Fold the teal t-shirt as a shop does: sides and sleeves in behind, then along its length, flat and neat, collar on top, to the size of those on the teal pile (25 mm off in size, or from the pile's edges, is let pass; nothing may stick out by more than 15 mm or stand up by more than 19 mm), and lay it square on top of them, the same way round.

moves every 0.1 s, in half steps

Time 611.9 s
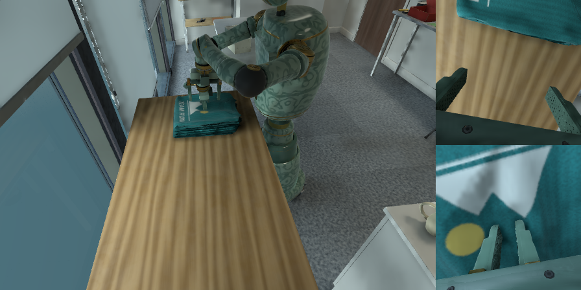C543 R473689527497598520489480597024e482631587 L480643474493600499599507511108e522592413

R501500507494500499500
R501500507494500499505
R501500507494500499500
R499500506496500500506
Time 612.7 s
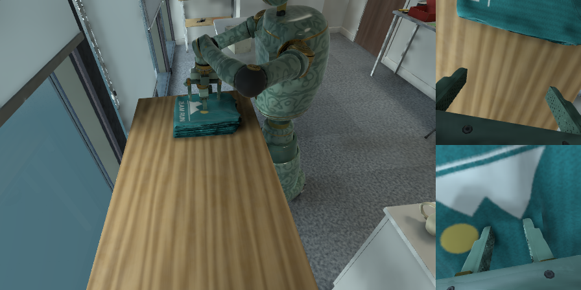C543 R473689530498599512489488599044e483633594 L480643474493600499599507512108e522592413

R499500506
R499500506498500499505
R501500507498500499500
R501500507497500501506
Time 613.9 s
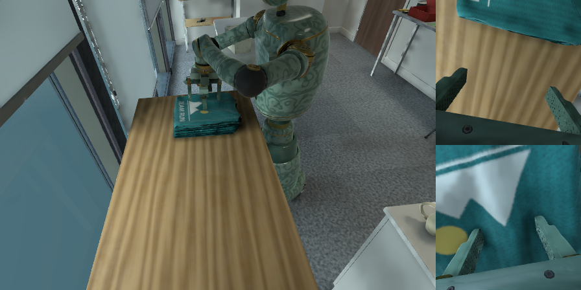C543 R473689534499600508489492599075e484635600 L480643474493600499599507511108e522592413

R499500506500500500500
R499500506498500499505
R501500507
R502498505500500500505
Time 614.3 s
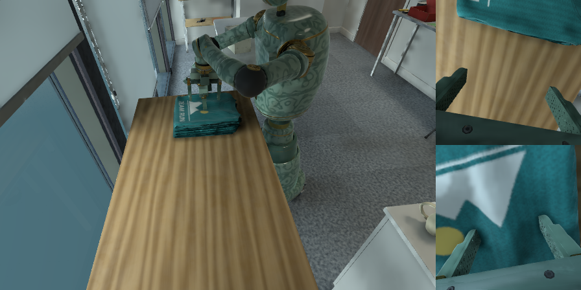C543 R473689535499600507489493599085e485636602 L480643474493600499599507511108e522592413

R500498504
R499500506500500500505
R501500507
R501500507497500501506
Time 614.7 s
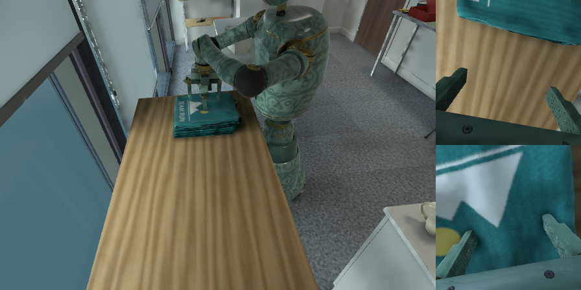C543 R473689536499600507489493599096e485636603 L480643474493600499599507512108e522592413

R499500506
R499500506500500500505
R501500507
hold
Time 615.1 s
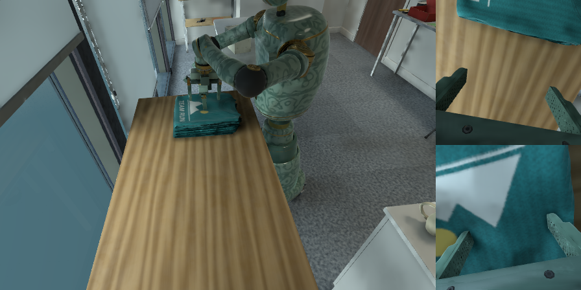C543 R472689537499600506489494599101e485636605 L480643474493600499599507512108e522592413

R500500504
R501500503
hold
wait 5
R500502500496500500500
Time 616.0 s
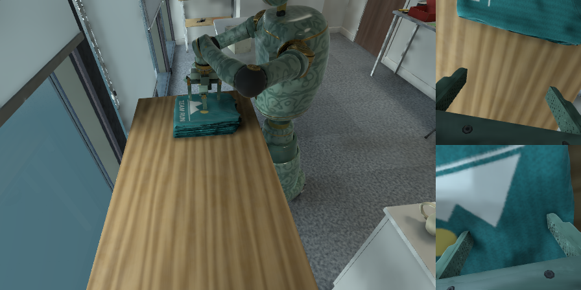C543 R472689537499600506489494599101e485636605 L480643474493600499599507512108e522592413

R500504500494500499500
R501504503494500499500
R501504503496500500500
hold
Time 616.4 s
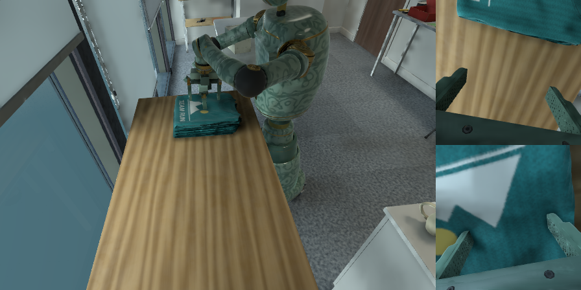C543 R472690538499600502489498599101e486637607 L480643474493600499599507511108e522592413

R500500500498500499500
R500494500
R502486501
R499476502
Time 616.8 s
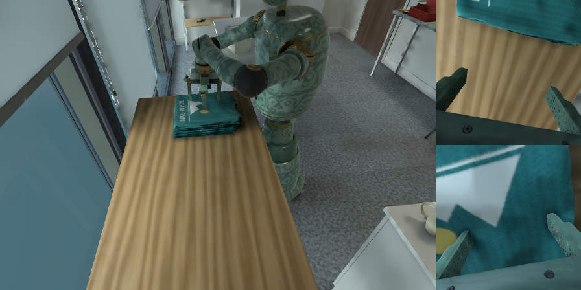C543 R472688538500600501489499599101e486637608 L480643474493600499599507512108e522592413

R499470502
R499466502
R499468502
R499472502497500501500
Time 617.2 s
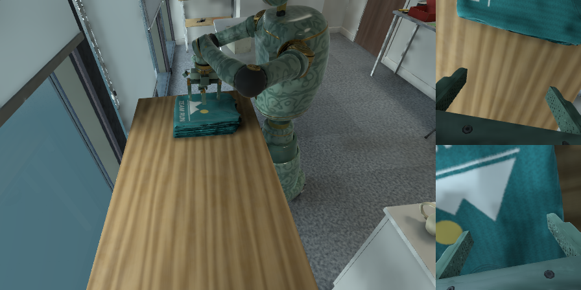C543 R472682538500600501488499599101e484632608 L480643474493600499599507511108e522592413

R499480502498500499497
R493488501
R483494497500500500495
R468498496
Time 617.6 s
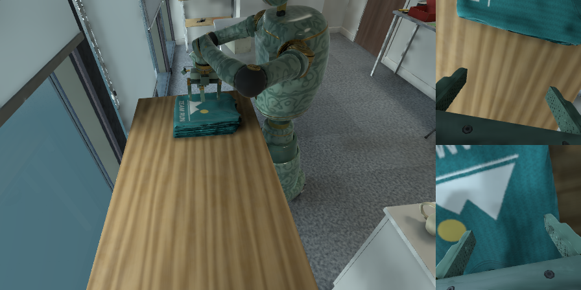C543 R470679538500600500488500599093e483630608 L480643474493600499599507512108e522592413

R455498498500500500493
R444498498
R439498498500500500494
R436498496
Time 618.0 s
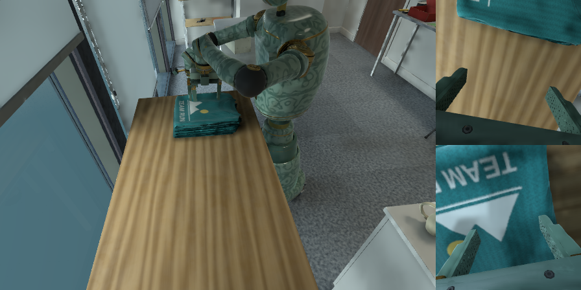C543 R459679537501600500489500599080e483630605 L480643474493600499599507512108e522592413

R436496496499500502493
R437496494
R438498495501500503495
R442498497
